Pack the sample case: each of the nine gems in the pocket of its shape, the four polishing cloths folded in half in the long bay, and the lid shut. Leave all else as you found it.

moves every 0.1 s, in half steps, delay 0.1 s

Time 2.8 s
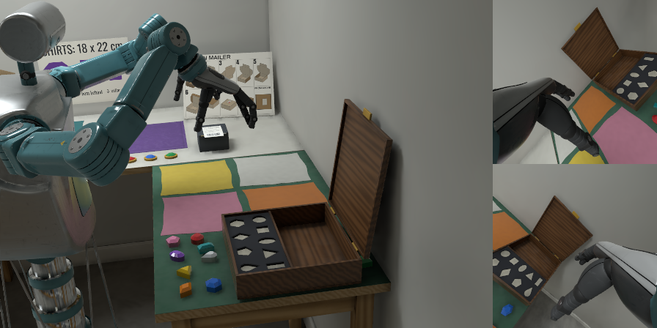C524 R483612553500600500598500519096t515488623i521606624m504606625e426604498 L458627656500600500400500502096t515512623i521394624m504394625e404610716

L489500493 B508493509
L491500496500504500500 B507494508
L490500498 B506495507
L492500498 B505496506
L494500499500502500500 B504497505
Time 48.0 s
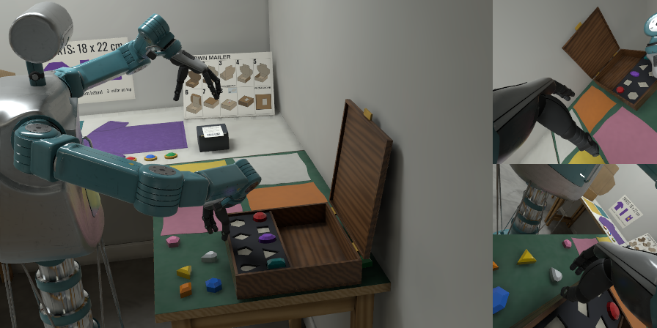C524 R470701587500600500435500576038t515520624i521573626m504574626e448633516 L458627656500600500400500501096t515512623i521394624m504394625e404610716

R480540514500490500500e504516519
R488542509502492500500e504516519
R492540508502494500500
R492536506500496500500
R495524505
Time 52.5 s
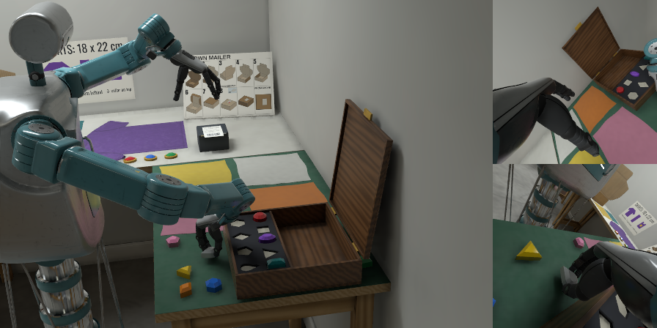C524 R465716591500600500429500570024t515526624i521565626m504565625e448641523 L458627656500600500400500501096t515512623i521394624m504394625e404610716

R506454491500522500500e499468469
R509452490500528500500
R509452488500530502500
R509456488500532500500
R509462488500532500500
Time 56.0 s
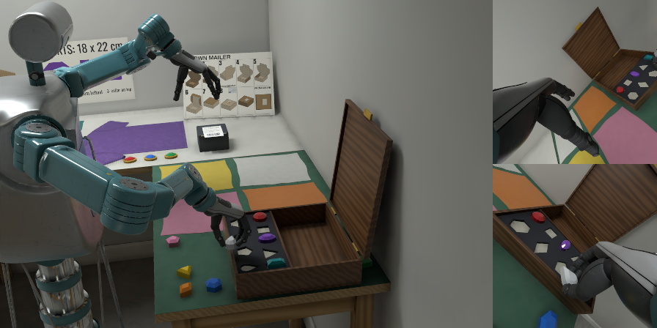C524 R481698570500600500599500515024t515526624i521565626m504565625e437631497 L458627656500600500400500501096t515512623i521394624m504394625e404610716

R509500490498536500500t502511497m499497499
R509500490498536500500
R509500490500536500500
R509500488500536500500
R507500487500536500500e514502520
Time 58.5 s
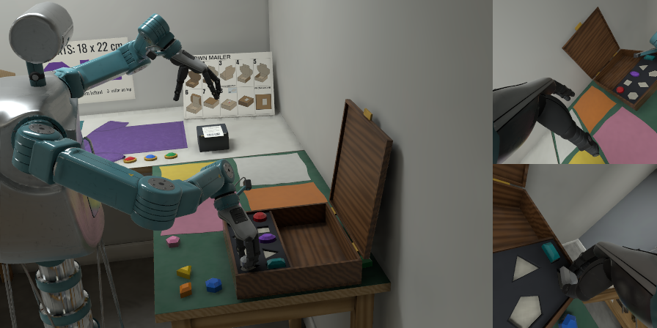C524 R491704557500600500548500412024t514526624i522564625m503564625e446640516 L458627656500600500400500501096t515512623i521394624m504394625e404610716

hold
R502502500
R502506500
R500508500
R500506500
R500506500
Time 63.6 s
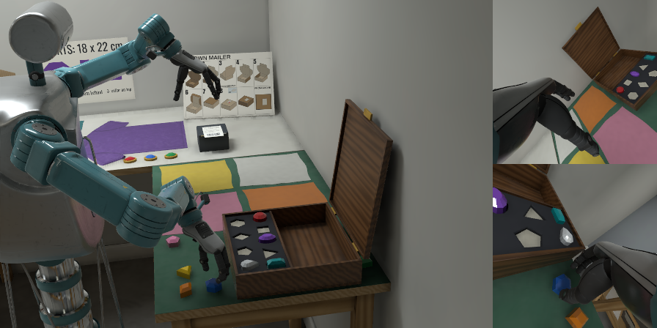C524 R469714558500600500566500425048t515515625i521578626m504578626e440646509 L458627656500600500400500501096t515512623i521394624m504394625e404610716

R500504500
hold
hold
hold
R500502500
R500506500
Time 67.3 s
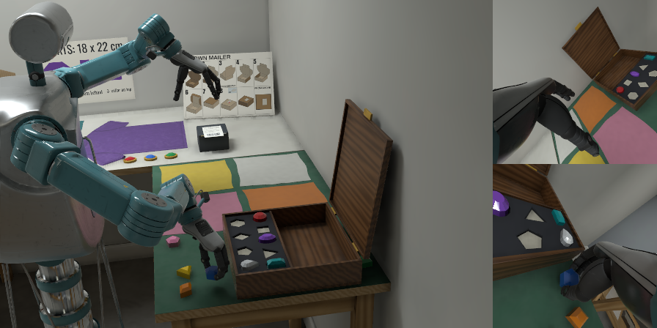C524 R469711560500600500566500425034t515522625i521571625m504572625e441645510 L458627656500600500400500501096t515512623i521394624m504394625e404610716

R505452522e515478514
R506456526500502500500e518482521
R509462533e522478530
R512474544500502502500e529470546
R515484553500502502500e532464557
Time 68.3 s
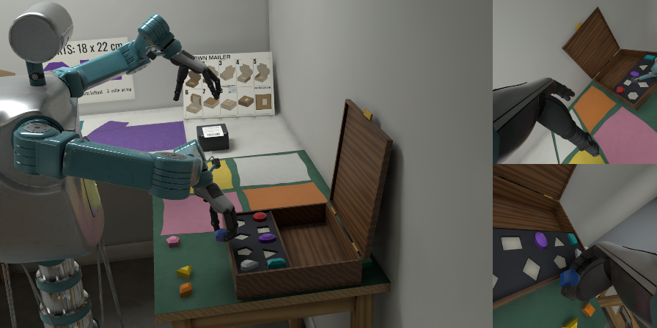C524 R476698584500600500564500423034t515522625i521571625m504572625e453632532 L458627656500600500400500501096t515512623i521394624m504394625e404610716

R519500570e502502570
R519500570502502500500e500504570
R517500568502502500500
R516500563500502500500
R516502557
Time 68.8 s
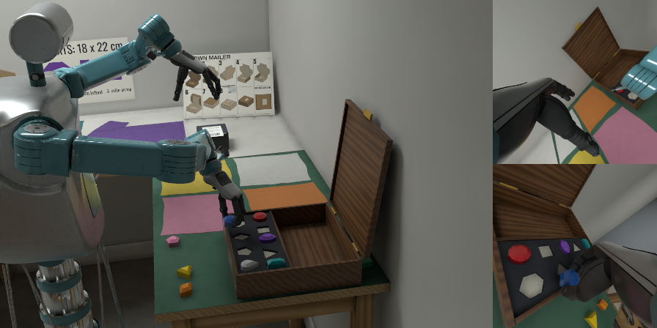C524 R481698602499600500562500422034t515522625i521571625m504572625e454632551 L458627656500600500400500501096t515512623i521394624m504394625e404610716

R512508546500502498500
R510512535
R506516526
R506516520
R505514515
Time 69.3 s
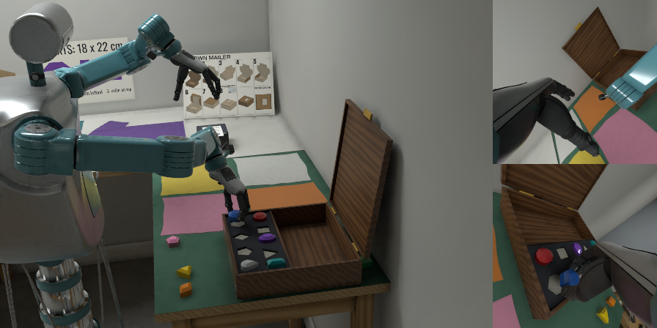C524 R484701612500600500561500421034t515522625i521571625m504572625e451635564 L458627656500600500400500501096t515512623i521394624m504394625e404610716

R503512513
R502510509
R501506506
hold
R500502502
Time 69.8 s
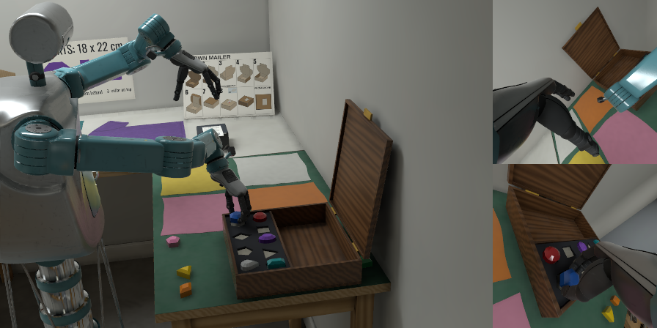C524 R484704614500600500561500421034t515522625i521571625m504572625e450636567 L458627656500600500400500501096t515512623i521394624m504394625e404610716

hold
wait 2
R502502498
R502504498
hold
R500504500
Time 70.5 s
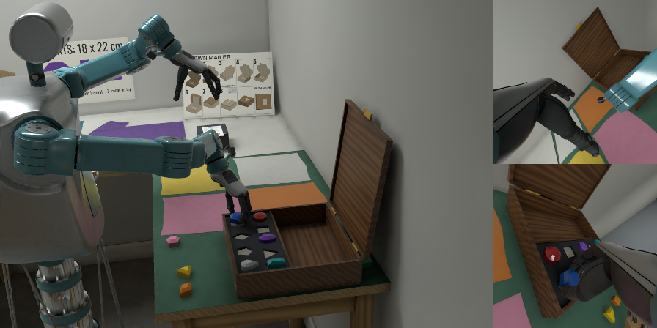C524 R485704614500600500561500421034t515522625i521571625m504572625e449637567 L458627656500600500400500501096t515512623i521394624m504394625e404610716

R500506500
hold
R500502500
R500502500t502512498i499492499
hold
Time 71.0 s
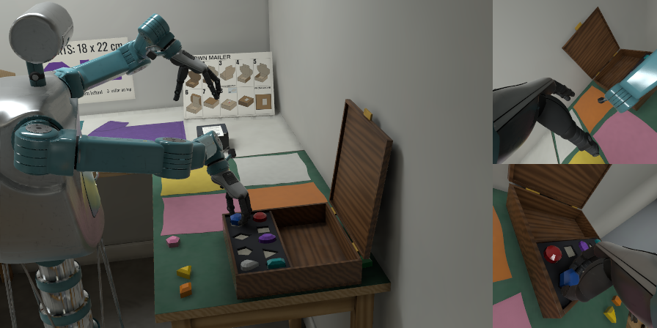C524 R485705614500600500561500421034t515522625i521571625m504572625e449637567 L458627656500600500400500501096t515512623i521394624m504394625e404610716

hold
hold
Rt500506499i500496499m500498499
Rt499500500i501500500m500501500
Rt500499500i500501500
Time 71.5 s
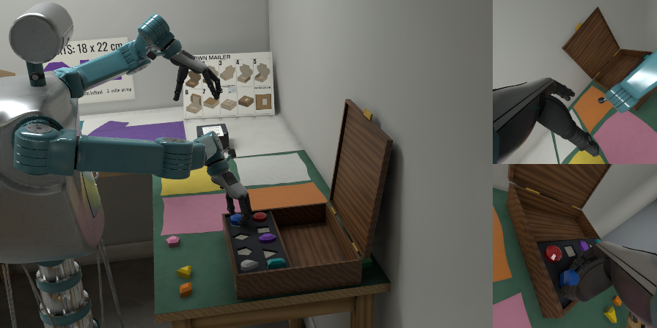C524 R485705614500600500561500421035t516522625i521572626m504572625e449637567 L458627656500600500400500501096t515512623i521394624m504394625e404610716

Rt500498500i500502500m500502500
Rt500498500i500502500m500502500
Rt500497500i500503500m500503500
Ri500504500
Ri500502500
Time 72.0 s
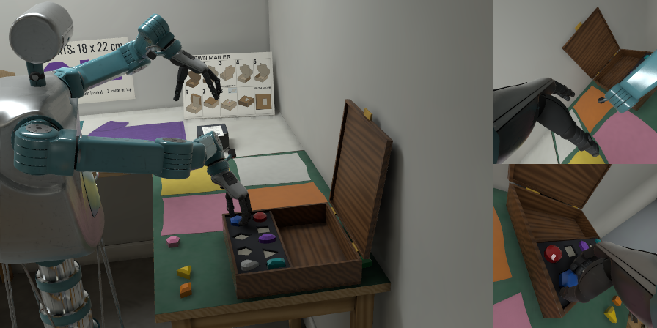C524 R485705614500600500561500421042t516518625i521576626m504575625e449637567 L458627656500600500400500501096t515512623i521394624m504394625e404610716

hold
Rt500501500
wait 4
R500498500
R500494500
R500488500
R500484500
R496480499500496500500
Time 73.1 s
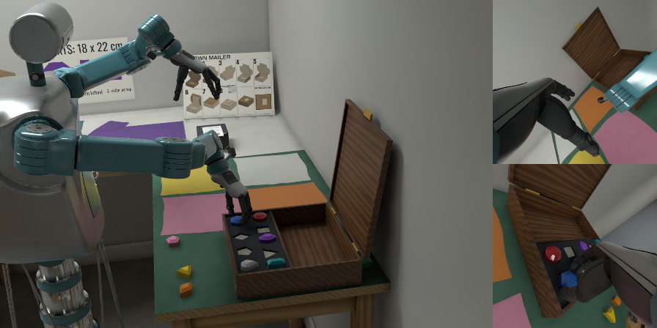C524 R485704614500600500562500421043t516518625i521576626m504576625e449637567 L458627656500600500400500501096t515512623i521394624m504394625e404610716

R490480500500490500500t499498500i500501500m500501500
R478484499500482500500e509484479
R469488499500476500500m500501500e509482478
R461492499500470500500
R457496500500464502500
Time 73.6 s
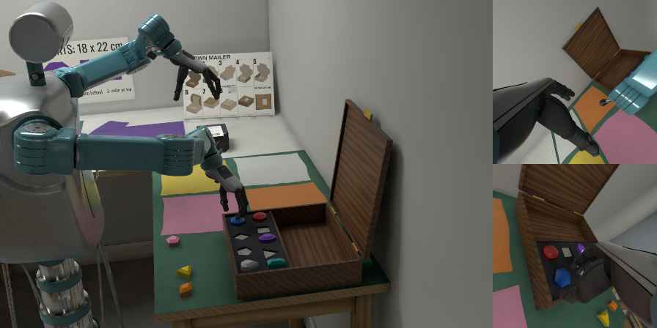C524 R481700614501600500570500429045t515517625i521577626m504577625e451633563 L458627656500600500400500501096t515512623i521394624m504394625e404610716

R453500499500462502500
R453500497500462500500
R451502499500464500500
R453502499500464500500
R453504499500462502500e504490482
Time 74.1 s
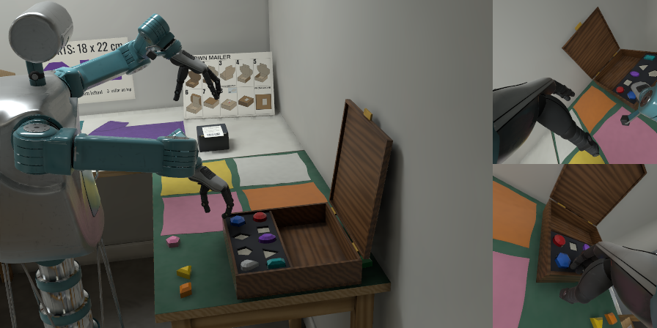C524 R468699614500600500590500456045t515517625i521577626m504577625e453632556 L458627656500600500400500501096t515512623i521394624m504394625e404610716

R453504499500462502500e504490484
R451504497500462500500e503490486
R453504499500464500500
R453502499500464502500
R453504499500462502500
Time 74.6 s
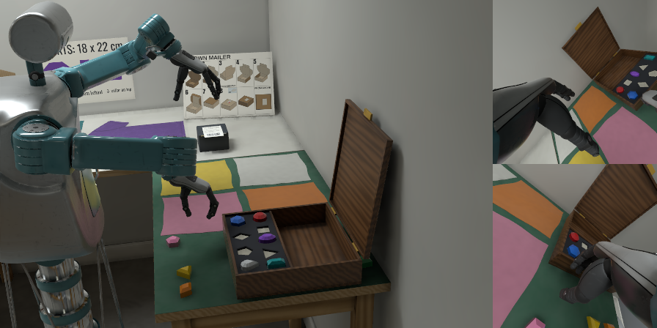C524 R456700614501600500599499489045t515517625i521577626m504577625e454629552 L458627656500600500400500501096t515512623i521394624m504394625e404610716

R453504497500462500500
R453504497500464500500
R457506500500466500500e503490497
R461512499500468500500
R467520499500472500500
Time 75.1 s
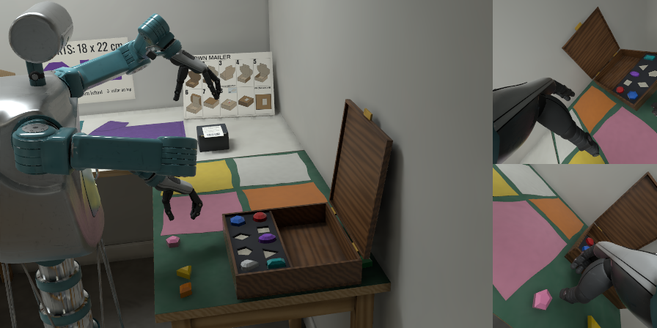C524 R444701614500600500598500522045t515517625i521577626m504577625e454628549 L458627656500600500400500501096t515512623i521394624m504394625e404610716

R476530499500478502500
R484536500500484502500
R487538501500488500500
R487538501500490500500
R490532500500490500500
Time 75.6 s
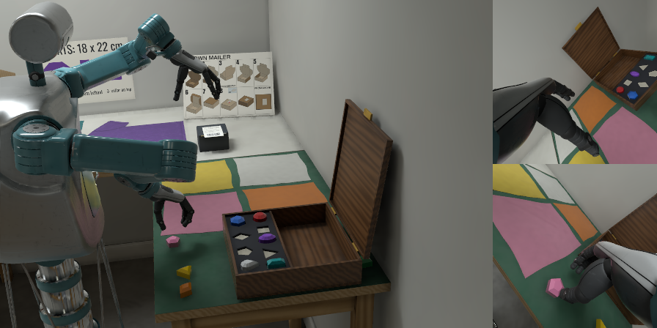C524 R438709614500600500592500540045t515517625i521577626m504577625e454632549 L458627656500600500400500501096t515512623i521394624m504394625e404610716

R492522498e498508502
R498512500500496500500e500500502
R500506502
R500504500
hold
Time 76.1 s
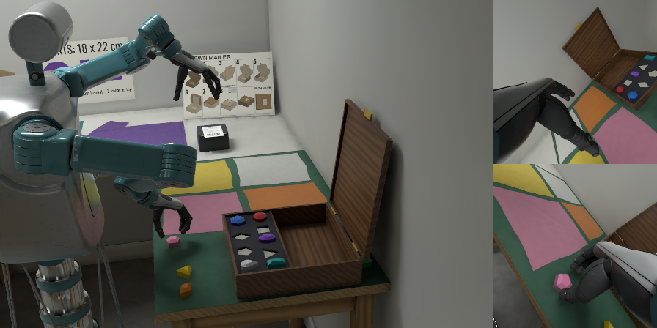C524 R436714614500600500589500545045t515517625i521577626m504577625e453635550 L458627656500600500400500501096t515512623i521394624m504394625e404610716

hold
hold
R500502500
R500506500
R500512500
R498516500
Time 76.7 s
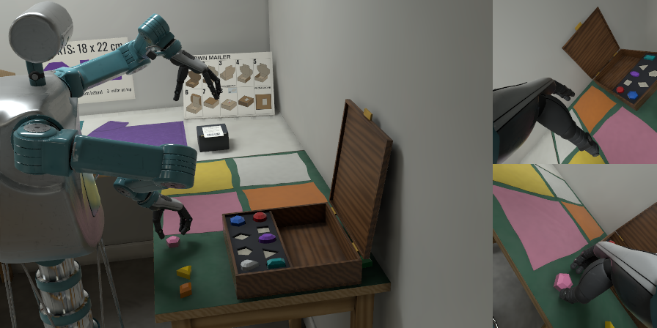C524 R436715614500600500589500545045t515517625i521577626m504577625e453635549 L458627656500600500400500501096t515512623i521394624m504394625e404610716

R498518500
R500518500
R502516500
R500514500
R500510500
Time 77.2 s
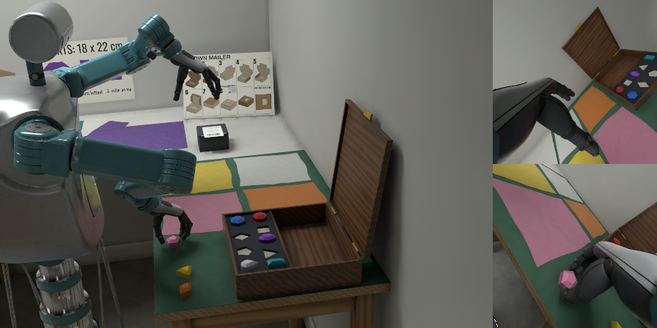C524 R436720614500600500589500545045t515517625i521577626m504577625e452639550 L458627656500600500400500501096t515512623i521394624m504394625e404610716

R500506500
hold
R500502500
Rt500504500i500495500m500497500
Rt500506500i500493500m500495500
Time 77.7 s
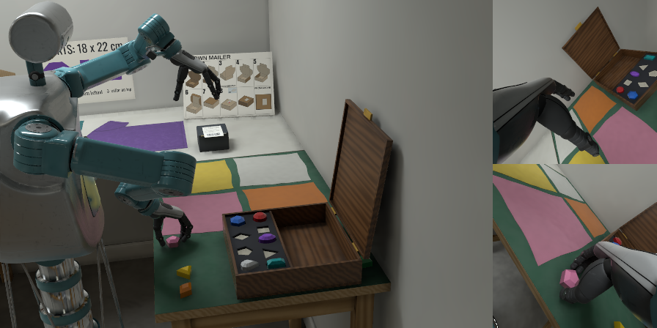C524 R436721614500600500589500545045t515517625i521577626m504577625e452640550 L458627656500600500400500501096t515512623i521394624m504394625e404610716

Rm500495500
Rt500506500i500493500m500495500
Rt500506500i500493500m500495500
Rt500501500i500497500m500495500
Ri500498499m500495500
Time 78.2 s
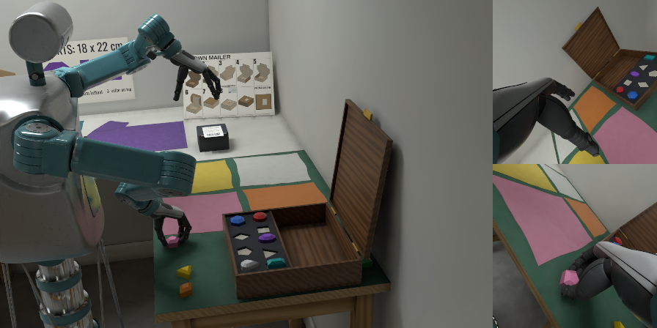C524 R436721614500600500589500545031t515523625i521569627m504569626e452640550 L458627656500600500400500501096t515512623i521394624m504394625e404610716

Rt500505498i500494498m500499499
Rt501511498i500492498
Rt501512498m500500499
Rm500498499
Ri499492498
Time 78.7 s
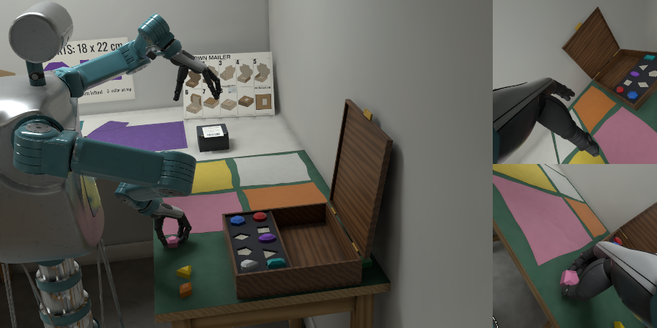C524 R436721614500600500589500545030t515524625i522568626m504569625e452640550 L458627656500600500400500501096t515512623i521394624m504394625e404610716

hold
hold
R500496500i499491498
R500492500t501511497e503490503
R500484500e506484499
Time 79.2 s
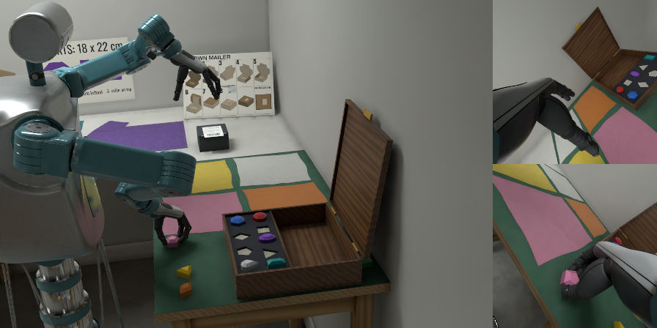C524 R436721614500600500589500545029t515524625i521568626m504569625e452640550 L458627656500600500400500501096t515512623i521394624m504394625e404610716

R500476500e505482497
R502468498500498500500t501511498m501497499e506476493
R505464497500494500500e509468488
R510460494500490500500t501512498e511460480
R514456491500486500500e509454471
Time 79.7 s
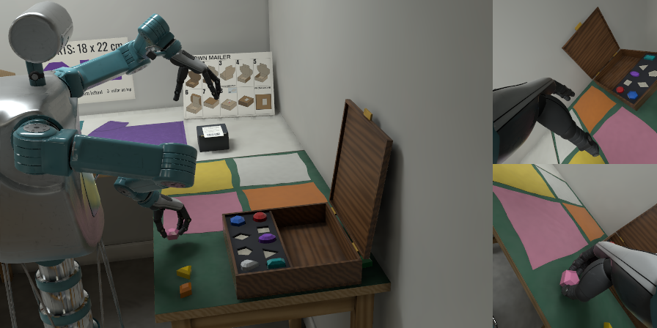C524 R437713613500600500588500548029t515524624i521568626m504569625e453634549 L458627656500600500400500501096t515512623i521394624m504394625e404610716

R517452489500482500500i500490498e509448463
R520452486500480500500e506444458
R524456483500478500500e503440451
R532460479500476500500e497442444
R539472472500474502500
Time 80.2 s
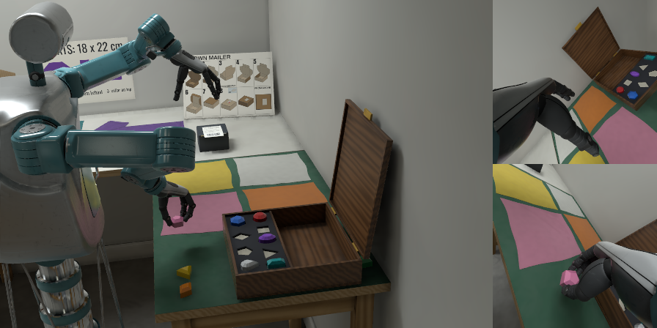C524 R442701610500600500578500562029t515524625i522567626m504569625e455620539 L458627656500600500400500501096t515512623i521394624m504394625e404610716

R549482466500474502500e485468421
R558492460500472500500e479490413
R564498455500470500500e474500410
R566502454500470500500e473498422
R566500454500470500500e476492445
